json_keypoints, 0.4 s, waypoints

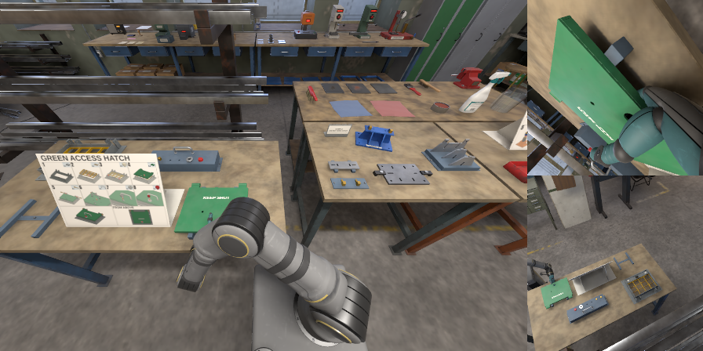R 340 354 62, 96 0 29, 29 1 -96, 58, tips 13 6 105, 18 79 106, 3 74 105. Base. Head 0 49. Camera 18 160 677, 66 0 -75, 0 -100 0
{"arm": {"points": [225.5, 353.4, 27.3, 328.8, 353.6, 99.8, 351.6, 354.0, 25.2], "thumb": [12.9, 5.8, 104.6], "index": [17.7, 78.9, 105.7], "middle": [3.2, 73.8, 105.3]}, "base": [0.0, 0.0, 0.000], "head": [0.000, 0.851]}

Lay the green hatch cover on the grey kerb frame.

{"arm": {"points": [223.2, 353.3, 41.3, 333.1, 353.5, 102.0, 348.2, 353.7, 29.6], "thumb": [13.0, 12.1, 104.7], "index": [17.8, 81.0, 105.6], "middle": [3.1, 74.9, 105.2]}, "head": [-0.002, 0.850]}
